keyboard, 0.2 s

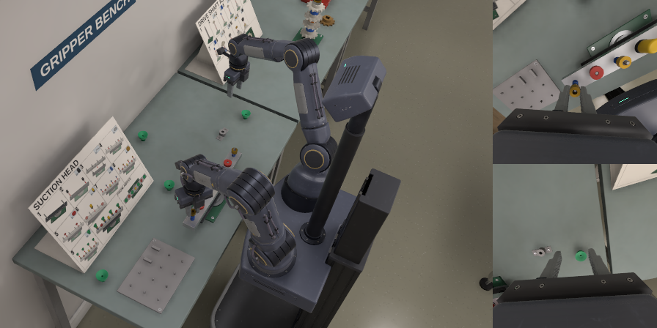R 121 1438 1533, 1 100 0, 57 -1 82, 52. L -7 1434 949, 0 100 0, 87 0 49, 19. Base. Camera 1571, 9 77 63, 99 -12 0

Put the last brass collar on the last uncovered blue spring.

L> f5 x10
